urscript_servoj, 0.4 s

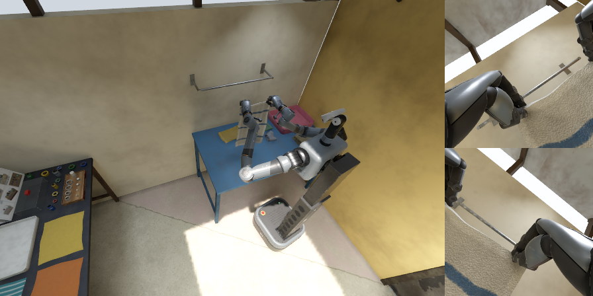R joints 50 13 -43 116 -33 -88 52, 578 19 583, 82 -5 -56, 56 -2 83, 0, tips 15 36 123, 23 43 122, 6 48 125, -13 47 121. L joints 21 65 -8 127 26 -31 48, 622 210 586, 77 -32 -55, -51 20 -83, 0, tips 17 -28 122, 23 -42 122, 6 -40 120, -13 -48 121. Torso joints 789. Base. Camera -314 1001 1469, 55 -36 -75, -51 -86 5
servoj([0.8684, 0.2183, -0.7554, 2.0174, -0.5783, -1.5273, 0.9135]) # right
rq_move(255) # right
set_thumb([0.015, 0.036, 0.123]) # right
set_index([0.023, 0.043, 0.122]) # right
set_middle([0.006, 0.048, 0.125]) # right
set_ring([-0.013, 0.047, 0.121]) # right
servoj([0.3657, 1.1315, -0.1408, 2.2084, 0.4485, -0.5429, 0.8345]) # left
rq_move(255) # left
set_thumb([0.017, -0.028, 0.122]) # left
set_index([0.023, -0.042, 0.122]) # left
set_middle([0.006, -0.040, 0.120]) # left
set_ring([-0.013, -0.048, 0.121]) # left
set_torso([0.789])
set_base([0.000, 0.000, 0.0000])

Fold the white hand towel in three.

servoj([0.8575, 0.2667, -0.6127, 1.9663, -0.3595, -1.4162, 0.8299]) # right
set_thumb([0.023, 0.076, 0.102]) # right
set_index([0.021, 0.024, 0.112]) # right
set_middle([0.006, 0.035, 0.118]) # right
set_ring([-0.012, 0.047, 0.121]) # right
servoj([0.5826, 1.0616, -0.3214, 2.1642, 0.3688, -0.8160, 0.8989]) # left
set_thumb([0.021, -0.061, 0.108]) # left
set_index([0.022, -0.026, 0.112]) # left
set_middle([0.006, -0.036, 0.118]) # left
set_base([0.000, 0.000, -0.0009])
